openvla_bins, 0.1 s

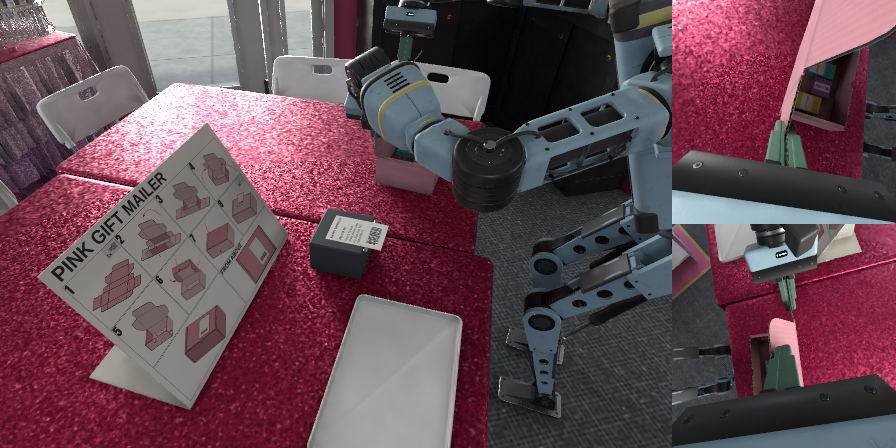R 153 -365 1003, -16 96 21, -95 -21 22, 0. L 93 -214 999, 15 33 93, 95 20 -22, 2. Base. Camera 669, -1 -75 -66

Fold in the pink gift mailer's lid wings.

133 137 135 128 128 128 0 128 128 128 127 129 128 0 128 128 128
